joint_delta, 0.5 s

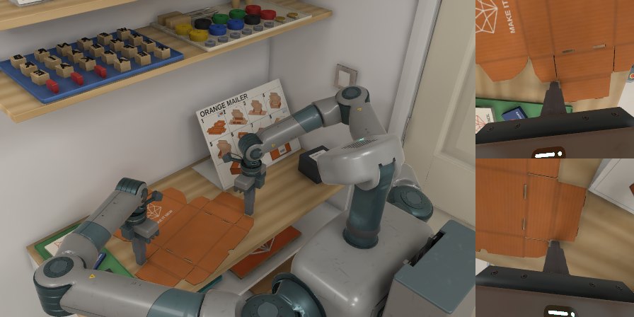R joints 104 41 -116 110 -86 71 -128, 571 -222 12, 0 0 -100, 24 -97 0, 0. L joints 87 34 -92 96 87 -87 -14, 634 171 12, 1 0 -100, -97 -24 -1, 0. Torso joints 580. Base. Camera -249 641 1055, 59 -57 -57, -69 -72 2

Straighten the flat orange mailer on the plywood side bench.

R506520497552487500578501 L502484500503502498479501 B500500500
